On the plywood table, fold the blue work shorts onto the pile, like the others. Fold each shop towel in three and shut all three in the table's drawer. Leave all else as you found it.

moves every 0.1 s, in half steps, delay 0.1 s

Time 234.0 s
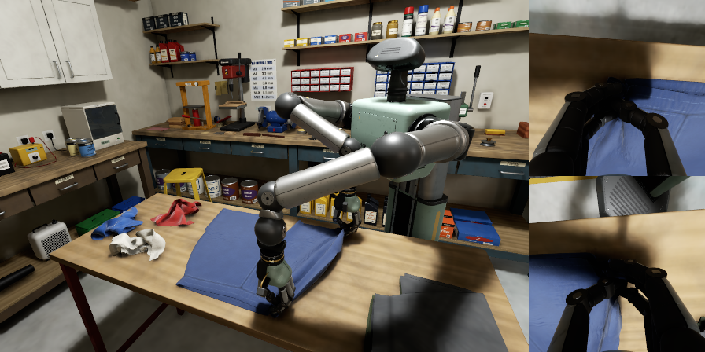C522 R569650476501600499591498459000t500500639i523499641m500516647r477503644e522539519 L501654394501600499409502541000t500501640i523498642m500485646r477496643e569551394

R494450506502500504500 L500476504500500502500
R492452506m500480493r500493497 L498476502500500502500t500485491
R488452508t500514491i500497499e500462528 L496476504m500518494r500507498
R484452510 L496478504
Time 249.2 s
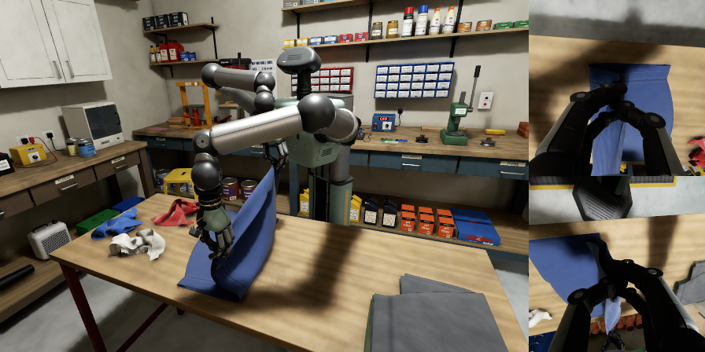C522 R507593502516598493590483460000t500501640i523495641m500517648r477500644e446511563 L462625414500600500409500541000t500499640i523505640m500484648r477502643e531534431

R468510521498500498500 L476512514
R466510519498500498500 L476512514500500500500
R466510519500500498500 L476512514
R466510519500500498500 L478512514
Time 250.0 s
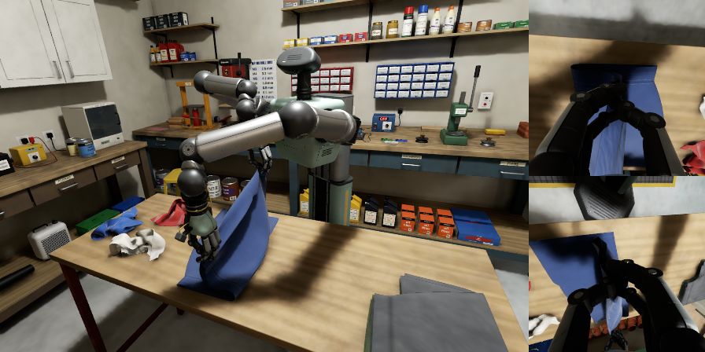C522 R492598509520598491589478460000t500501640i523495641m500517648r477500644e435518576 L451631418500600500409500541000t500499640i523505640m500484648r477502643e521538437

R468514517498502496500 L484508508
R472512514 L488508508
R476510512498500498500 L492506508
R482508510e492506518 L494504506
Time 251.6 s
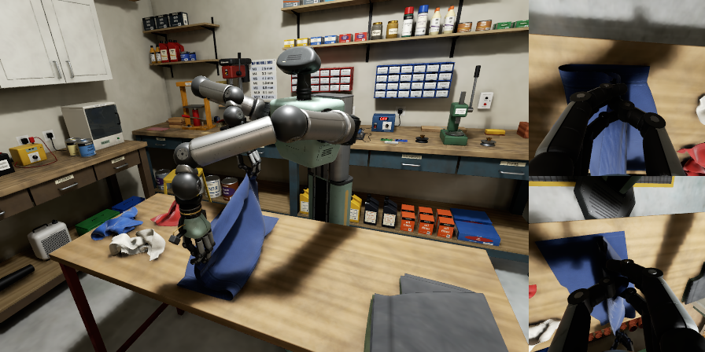C522 R482603513524597490588474460000t500501640i523495641m500517648r477500644e429523586 L446634420500600500409500541000t500499640i523505640m500484648r477502642e516541439

R484504510 L498500504
R476506514498500498500 L496502506
R468506517498500498500 L496504506
R464506519498500498500 L496504504
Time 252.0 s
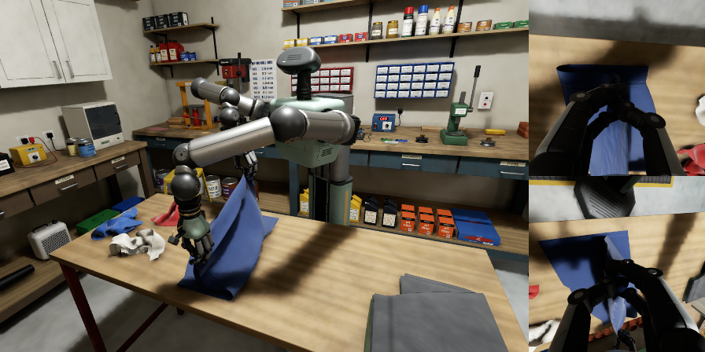C522 R478605515525596489588472461000t500501640i523495641m500517648r477500644e428525589 L445635420500600500409500541000t500499640i523505640m500484648r477502642e515541440

R466508519498502498500 L494502504
R468508517498502496500 L494502504
R476510512 L496504504
R482512510498500498500 L498506504
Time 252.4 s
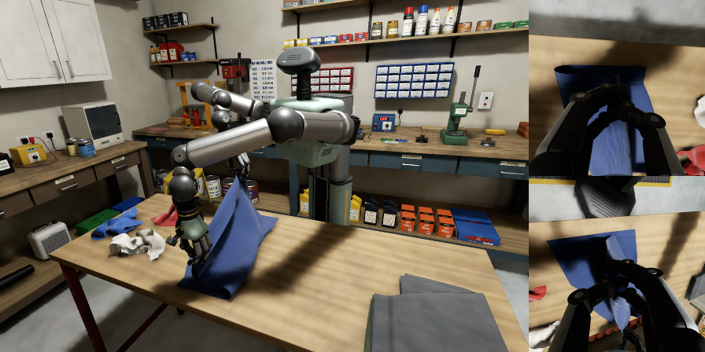C522 R470607518528595487587470460000t500501640i523495641m500517648r477500644e425528597 L443636421500600500409500541000t500499640i523505640m500484648r477502642e513542441

R494518506498500498500 L498506504
R502522504498500496500 L498506502
R506528502 L496508502
R508532502498500496500e494518498 L498510502
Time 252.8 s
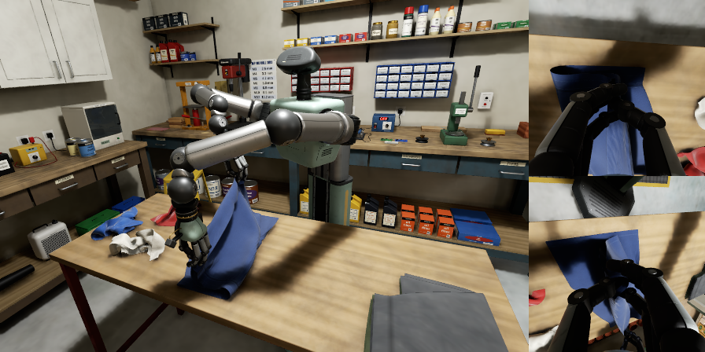C522 R469611519530594486586467461000t500501640i523495641m500517648r477500644e424532599 L442637421500600500409500541000t500499640i523505640m500484648r477502642e512544442

R512532502 L500512502502500500500
R514528500498500498500 L500510502
R520528498498500496500 L500510502
R522526496 L500510502
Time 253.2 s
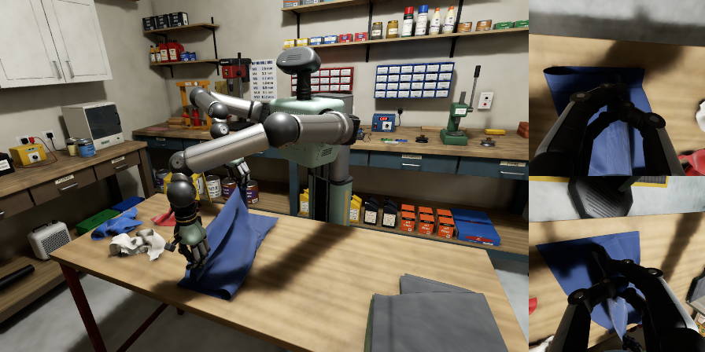C522 R471618519532594485585465462000t500501640i523495641m500517648r477500643e422535599 L442640421500600501409500541000t500499640i523505640m500484648r477503642e511546443

R522522498500500498500r500494497 L500510500
R520518498498500498500 L500508500
R516514498
R510508498 L502502502
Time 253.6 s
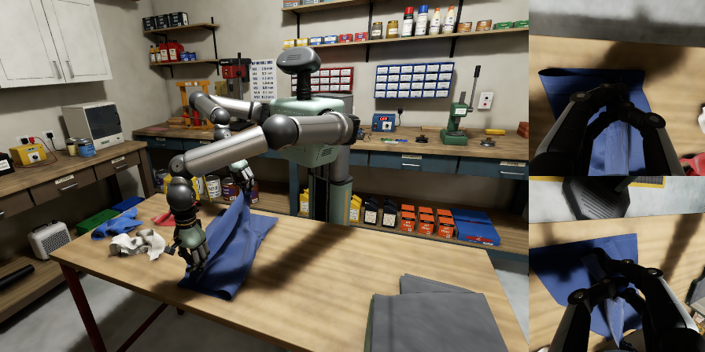C522 R475623518534593484585463462000t500501640i523495641m500517648r477499643e421539596 L441642421500600501409500541000t500499640i523505640m500484648r477503642e510547443

R506502500
L502500502
hold
hold
hold
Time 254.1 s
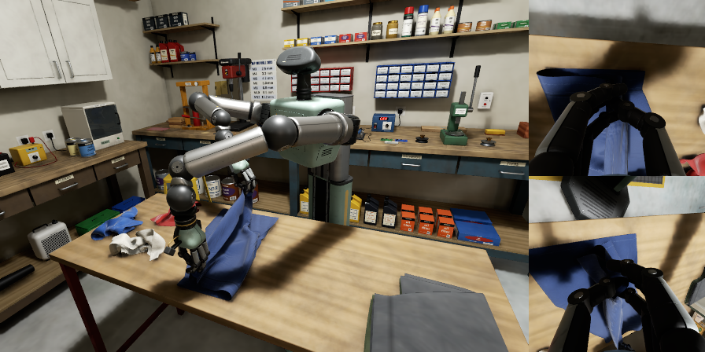C522 R476624517534593484585462462000t500501640i523495641m500517648r477499643e421540595 L441643421500600501409500541000t500499640i523505640m500484648r477503642e510548443

hold
hold
L504498500
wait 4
R498502504500500498500
R492506506500500496500 L502500502
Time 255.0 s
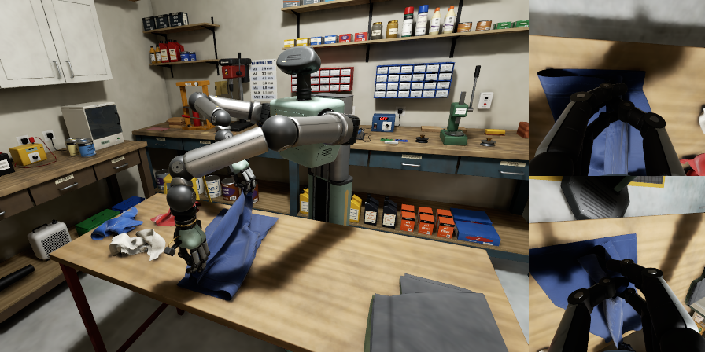C522 R476624517534593484585463462000t500501640i523495641m500517648r477499643e421540595 L441643421500600501409500541000t500499640i523505640m500484648r477503642e510548443

R484508508498500496500 L500502504
R480510510498500496500 L500502504
R474514512496500494500 L500502504
R472516514496500492500 L498502504
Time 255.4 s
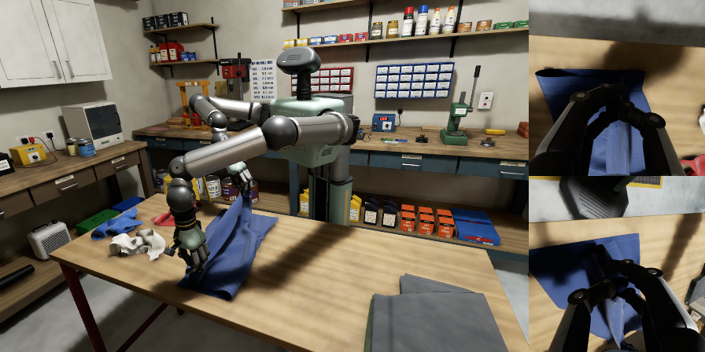C522 R473626519537592483583460462000t500501640i523495641m500517648r477499643e420543599 L441643421500600501409500541000t500499640i523505640m500484648r477503642e509548443

R470516514496502492500 L498502504
R468516515498502492500 L500502504
R470516514498500494500 L500504504498498500500
R472516512496500494500 L498504504
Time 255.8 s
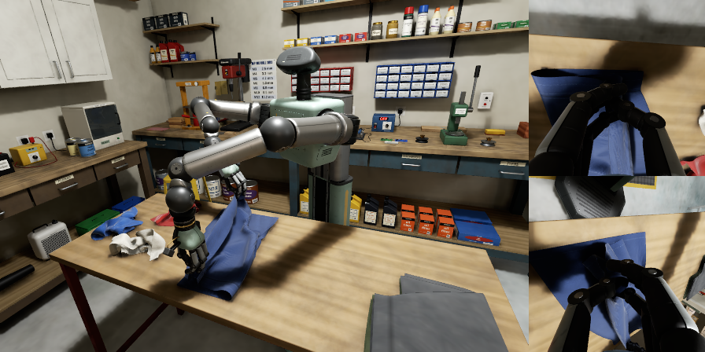C522 R466630521542589481580454463000t500501640i523495641m500517648r477499643e419547607 L440644422500600500409500541000t500499640i523505640m500484648r477503642e508549444

R472518512496500494500e500508522 L498504504500500500500
R472518512498500492500e498510518 L500504504
R474520512498500492500e498516516 L500506506
R476522512496500492500 L498506504
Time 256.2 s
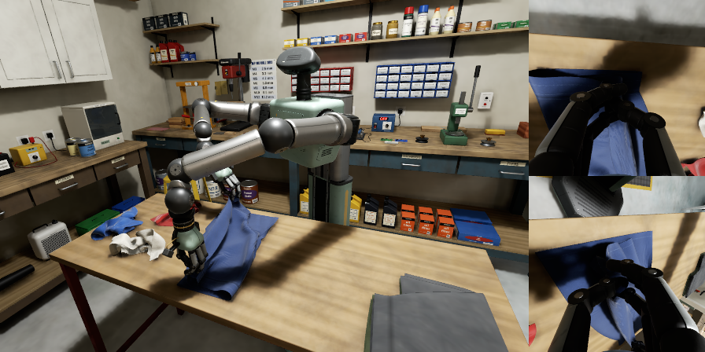C522 R460634524547586479578448464000t500501640i523495641m500517648r477499643e419550612 L439645422500600500409500541000t500499640i523505640m500484648r477503642e507550445

R476524512494500490500 L498506504498500498500
R478524510494500488500 L498506504
R478528510496500488500 L498508506498500498500
R480530510496500488500 L498508504498500496500
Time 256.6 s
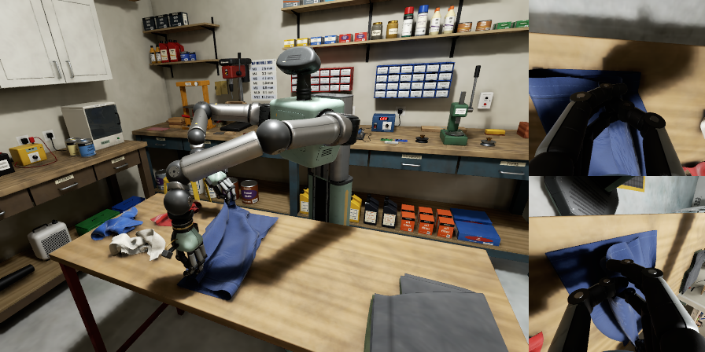C522 R454639526553581476574441467000t500501640i523495641m500517648r477499643e419555616 L438647423501600499409501541000t500499640i523505640m500484648r477503642e505551447

R482530508494500488500 L498508504
R482530510494502490500 L496510506500500498500
R484528510496502490500 L498508504500500498500
R486522508496500492500 L500506504498500498500
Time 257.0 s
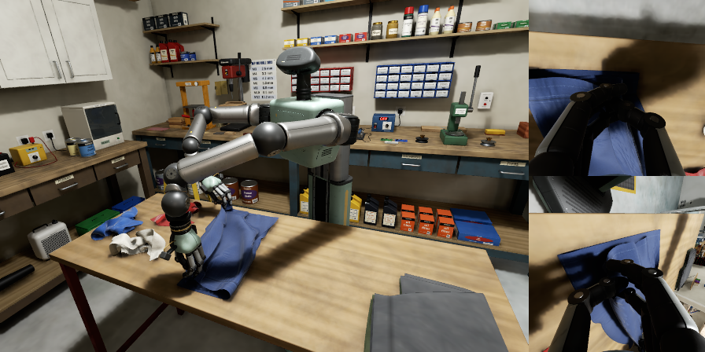C522 R450646528560575473568434469000t500501640i523495641m500517648r477499643e419560617 L436649424503600498409504541000t500499640i523505640m500484648r477503642e502554451

R490516506496500494500 L502504502
R494510504498500496500 L502504502
hold
R502500500
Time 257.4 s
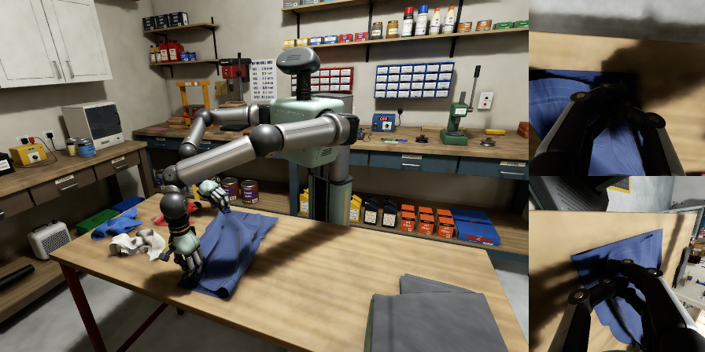C522 R447650529564571471564429471000t500501640i523495641m500517648r477499643e419563618 L435651424504600497409505541000t500499640i523505640m500484648r477503642e500556453

R502498500500500500500
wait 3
L506498500
hold
L506498500
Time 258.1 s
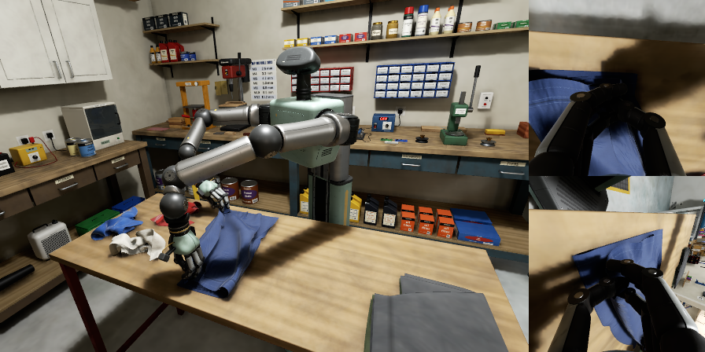C522 R447650529565570471564429471000t500501640i523495641m500517648r477499643e419563617 L436651424504600497409505541000t500499640i523505640m500484648r477503642e500556453

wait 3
Rt500513493i500501501m500479492r500496498 Lt500487492i500499501m500521492r500502499
Rt500503499i500507503m500485495r500502500 Lt500497498i500493503m500515495r500496501
Rt500491503i500513505m500492497r500509502 Lt500509504i500487506m500508498r500489504
Rt500486505i500514505m500494498r500511503 Lt500514504i500486505m500505498r500487504
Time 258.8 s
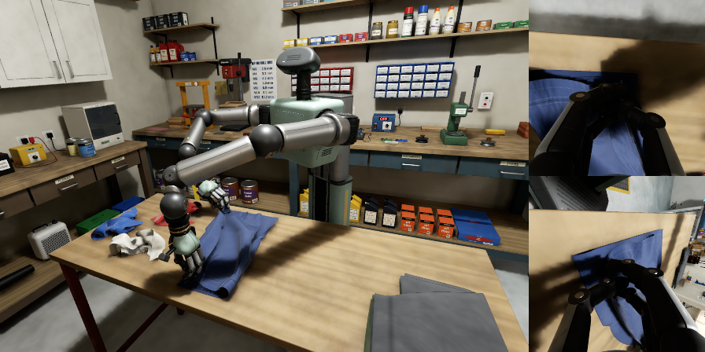C522 R447650529565571471564429471000t500501640i523498642m500517649r477501644e419563617 L436651424504600497409505541000t500499640i523501642m500484648r477501643e500556453

Rt500485505i500513504m500493497r500510503 Lt500515505i500488504m500506498r500489504
Rt500487504i500510503m500495498r500506502 Lt500513504i500493502r500494502
Rt500494502i500503501r500502501 Lt500506502i500498501
Rt500499500m500500501 Lt500501500m500499500
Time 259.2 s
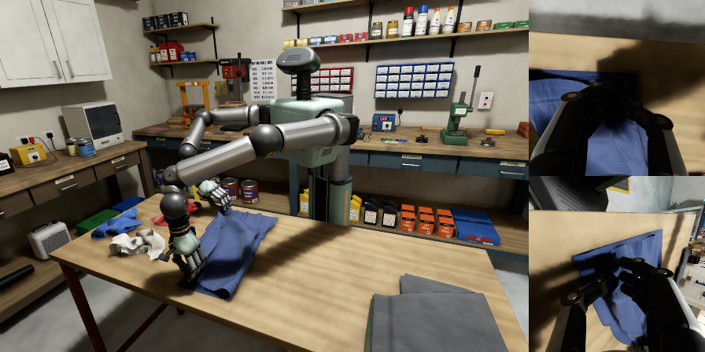C522 R447650529565571471564429471006t500486645i523513647m500510646r477512647e419563617 L436651424504600497409505541007t500514645i523488647m500490647r477489647e500556453

Rt500499500i500501500m500504501r500502500 Lt500501499i500498500m500496500r500497500
Rt500499499
Rm500503500
hold
R502498500t500498500i500502500m500502500r500503500 Lt500503500i500497500m500497500r500496500
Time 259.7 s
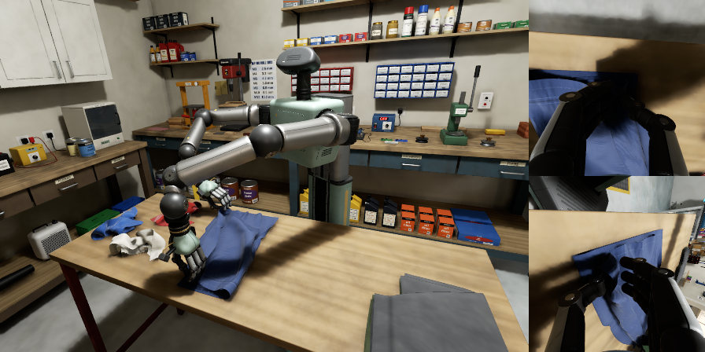C522 R447650529565571471564429471011t500484645i523514647m500514647r477513647e419563617 L436651424504600497409505541012t500516645i523487647m500486646r477487647e500556453

Rt500497501i500503500m500503500r500504500 Li500497500m500497500
Rt500497501 L504498502i500497500
Rt500498500
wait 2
R502498500t500498500i500503500m500502500r500502500 Lt500503500i500497500m500497500r500497500
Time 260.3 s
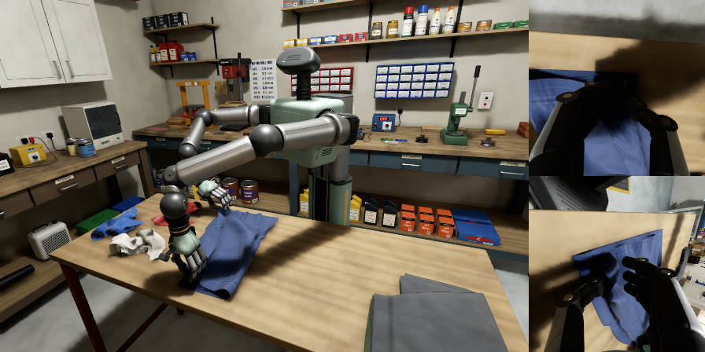C522 R447650529565571471564429471017t500482645i523516647m500517647r477517647e419563617 L436651424504600497409505541017t500518645i523483647m500483646r477483647e500556453

Rt500497500m500503500r500503500
Lt500503500m500497500r500497500
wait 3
Rt500497500i500503500m500503500r500502500 Lt500503500i500497500m500497500r500496500
R502496502i500504500r500503500 L504496500
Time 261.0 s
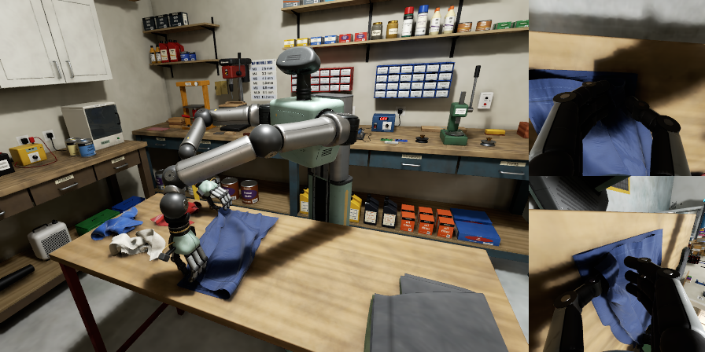C522 R447650529565571471564429471023t500479645i523519647m500520647r477520647e419563617 L436651424504600497409505541024t500522645i523480647m500480646r477481647e500556453

Rt500497500m500503500 Lr500497500
R502498500 L504498502
Lt500501500
hold
R502498500t500498500i500502500m500502500r500502500 Lt500503500i500497499m500497500r500497500
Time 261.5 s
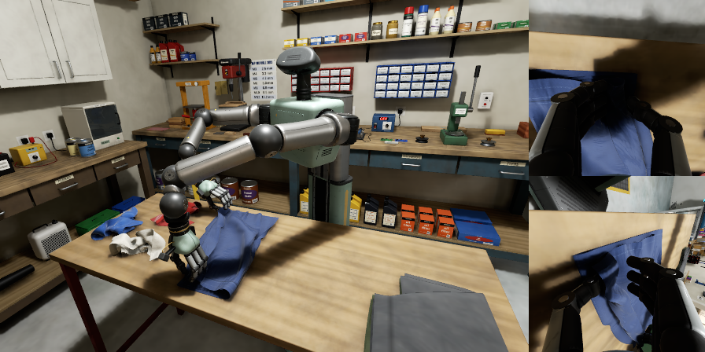C522 R447650529565571471564429471029t500476645i523523647m500523647r477523647e419563618 L435650424504600497409505541029t500524645i523478647m500478646r477477647e500555453

Rt500497500i500503500m500503500r500503500 Lt500503500m500496500
Lt500503500i500497500m500497500
hold
Ri500501499 Lr500499500
hold
Rt500498500i500502500m500502500r500502500 Lt500502500i500498500m500497500r500498500
R502498500i500502500 L504496502r500498500
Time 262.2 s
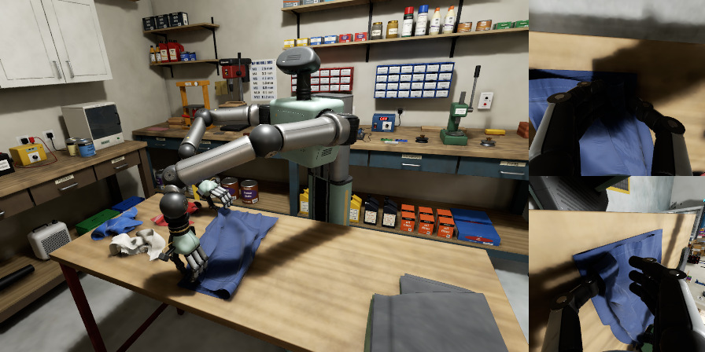C522 R447650529565571471564429471035t500473645i523526647m500526647r477526647e419563618 L435650424504600497409505541036t500528645i523474647m500475646r477474647e500555453

Rt500498500 Li500498500m500498500
hold
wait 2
R492494506 L502498502
R474488512 L498496506
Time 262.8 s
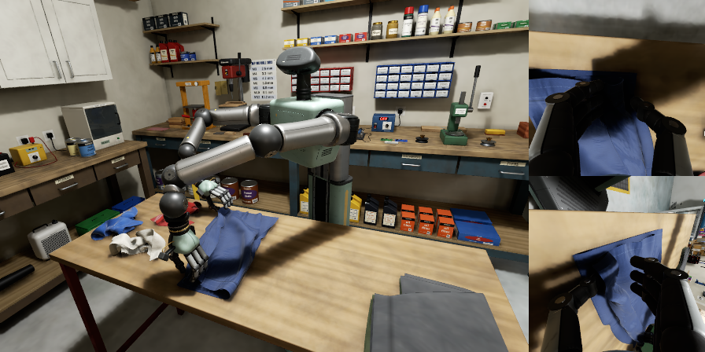C522 R447650529565571471564429471039t500471645i523528647m500527647r477528647e419563618 L435650424504600497409505541039t500529645i523472647m500472646r477472647e500555453

R460480519 L500490512
R458472519502500504500 L508478516502500502500
R462462517504500508500e500462498 L518464518504500504500
R468452513504500510500 L526452522504500506500
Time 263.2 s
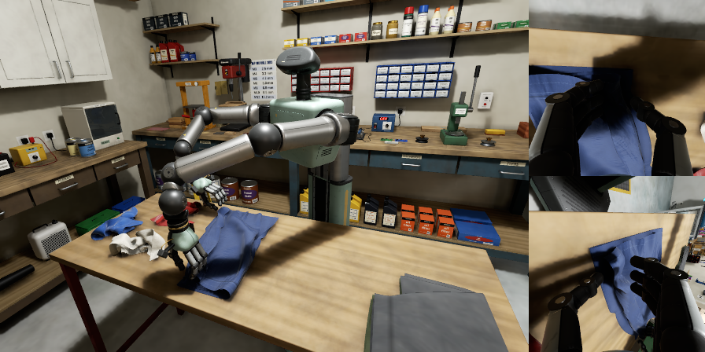C522 R439646533564571471565430470039t500471645i523528647m500527647r477528647e420560619 L435648427504600498409504541039t500529645i523472647m500472646r477472647e500554453

R480450508504500512500t500497500i500503500m500503500r500503500 L530452526502498504500t500503500i500497500m500497500r500497500
R490454502504496514500t500494500i500506500m500506500r500506500 L530456528502494502500t500507500i500493500m500493500r500493500
R498462496504494516500t500493500i500507500m500508500r500507500 L532464525502488502500t500507500i500493500m500493500r500493500
R500466488504492520500 L538468523500482500500t500506500
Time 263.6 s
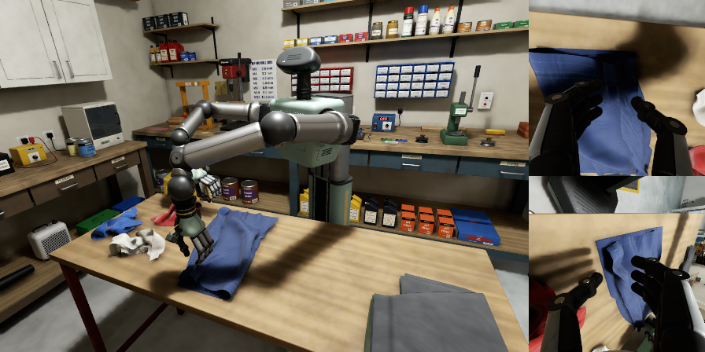C522 R433636535558577474571436469043t500469645i523530647m500530647r477530647e421552620 L440639432501600500408501539044t500531645i523470647m500470646r477470647e510544444

R506468482504492520500 L542472523500480500500m500497500
R508466476504492520500 L546472523500480500500e538476477
R508468476504492520500 L550476521500480500500r500499500e538470481
R506468474504490522500 L552476521500480500500e536472483
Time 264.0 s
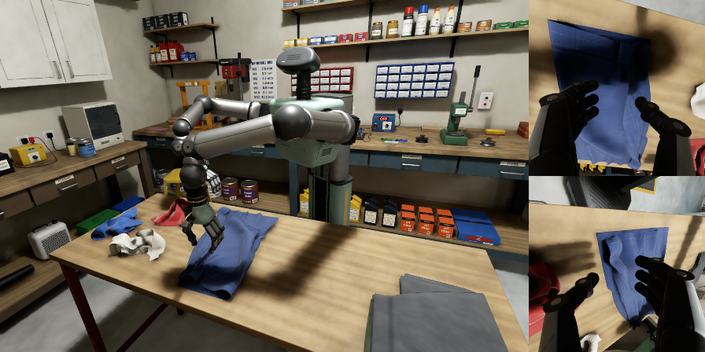C522 R433629531547586479581448472054t500464645i523535647m500535647r477535647e421545617 L448633437500600500403500526054t500537645i523465647m500465646r477465647e519539437

R506472476504492520500 L550476521502482498500
R506474478504492518500 L544478519502484498500
R506480484502494514500 L534484515500488500500e522484494
R504486490502496510500 L524488512500490500500e512478502
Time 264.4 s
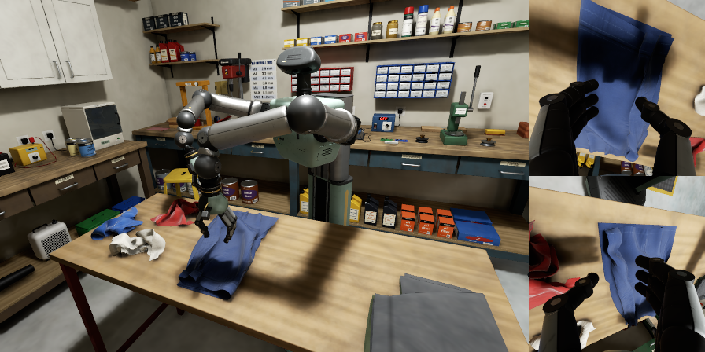C522 R434624526535592484589462476054t500464645i523535647m500536647r477535647e422538610 L458628442500600500401500512055t500537645i523465647m500465646r477465647e528534433

R502490496 L516490508
R502494498500498502500
hold
hold
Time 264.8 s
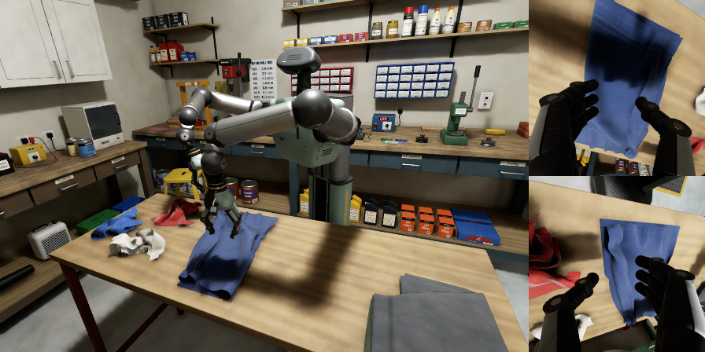C522 R434622524531594486591466477054t500464645i523535647m500536647r477535647e422536607 L461626443500600500400500508055t500537645i523465647m500465646r477465647e531531433

hold
hold
hold
L500498504
hold
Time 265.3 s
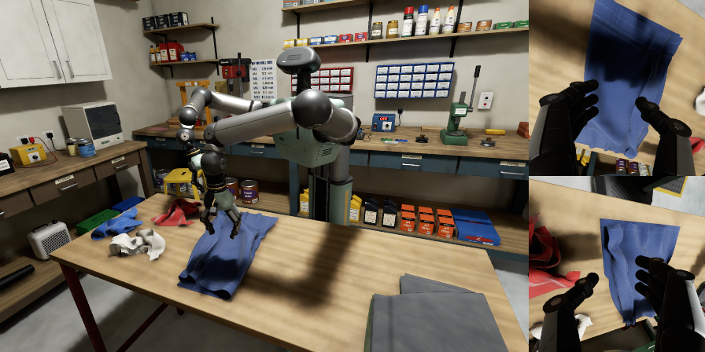C522 R434622524531594486591466478054t500464645i523535647m500536647r477535647e422536607 L461626443500600500400500508055t500537645i523465647m500465646r477465647e531531433

L500500502500498500500
hold
hold
R508502502502502504500t500502500i500498500m500498500r500497500 L498502502500502502500t500498500i500502500m500502500r500502500
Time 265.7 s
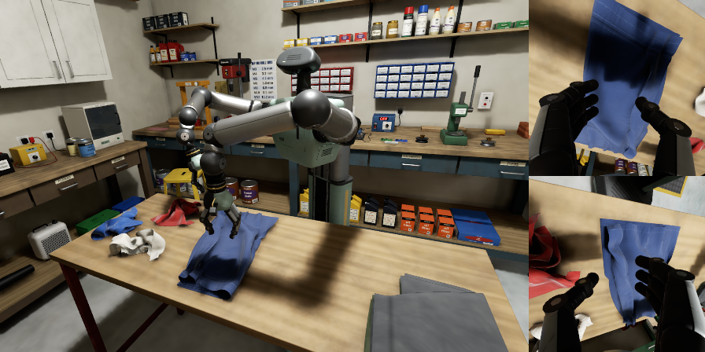C522 R434622524531594486591466477054t500464645i523535647m500536647r477535647e422536607 L461627444500600500400500507055t500537645i523465647m500465646r477465647e530531433

R516508502504504508500t500506500i500495500m500494500r500494500 L492506504500506506500t500495500i500505500m500505500r500505500
R526514500506504514500t500509500i500491500m500491500r500491500 L486512504502508510500t500491500i500509500m500508500r500509500
R534518499508506520500t500505500i500490500m500489500r500494500 L480516506504510512500t500489500i500510500m500510500r500511500
R542524501512508524500t500506500i500495500m500494500r500494500e503488458 L474522506504512514500t500495500i500505500m500505500r500505500
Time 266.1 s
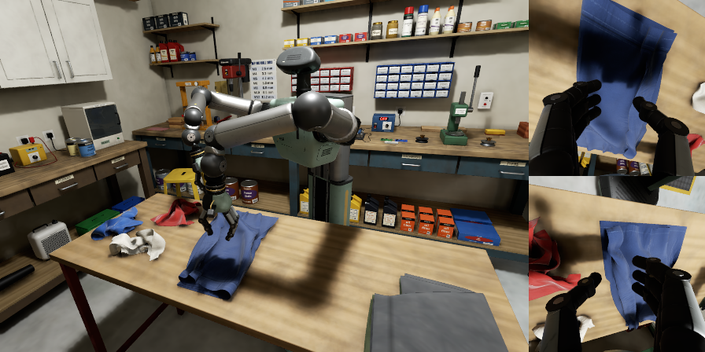C522 R438624524524597489593474474042t500469645i523529647m500529647r477528647e422535606 L458629444496600501401495512044t500532645i523471647m500470647r477471647e530533432

R546526501512508524500t500503500i500499500m500499500r500498500e507484444 L470526508504514516500t500495500i500504500m500505500r500505500
R544530501512508526500t500509498i500497499m500496499r500494499 L470528508504514518500t500496499m500502500r500502500
R542530501514508528500t500502500i500498500m500498500r500498500 L472526508504514518500t500488497i500506499m500505499r500506499
R536532503514508528500t500504499i500498500m500497499r500497499 L476528508502514518500t500498500i500501500m500502500r500501500
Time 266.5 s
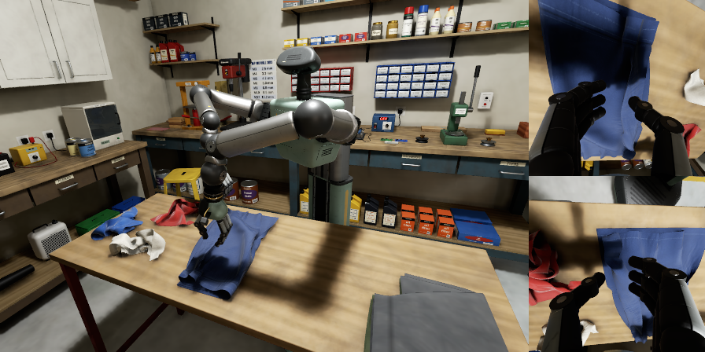C522 R446631525505600497594495467031t500475645i523525646m500524647r477523647e424532595 L451635446485599505404484521032t500526645i523476647m500476646r477477647e531537431

R530534504512508526500t500500501m500499500r500500499 L480530508502512516500
R522540506512506526500i500499500e528494408 L486534508504510514500
R518544508512506528500r500501500e538488401 L490534506504508514500
R514540508510504526500e541496409 L492532506502506512500
